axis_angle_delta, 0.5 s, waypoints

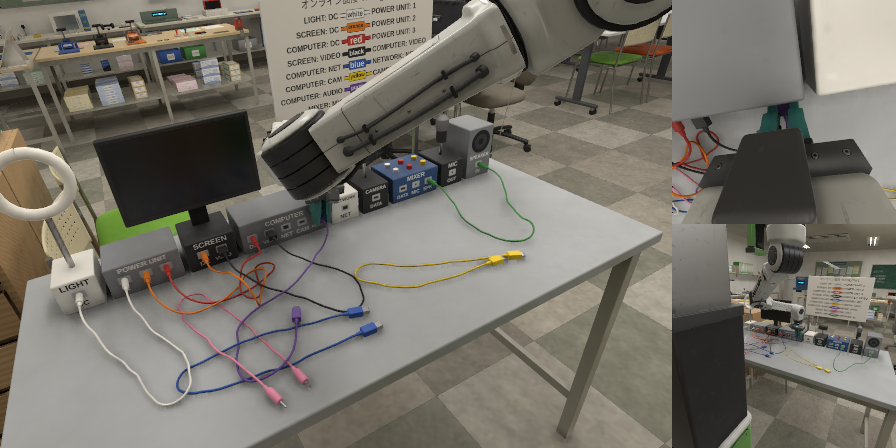R 840 107 849, 21 0 -98, -1 -100 0, 16. Base. Camera 38 461 1371, 76 -37 -53, -48 -88 -7

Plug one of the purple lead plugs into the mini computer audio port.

position: 0.0 0.0 0.0; rotation: 0.13 -0.99 0.03 0.6; gripper: 2.8
base: 0.0 0.0 0.0
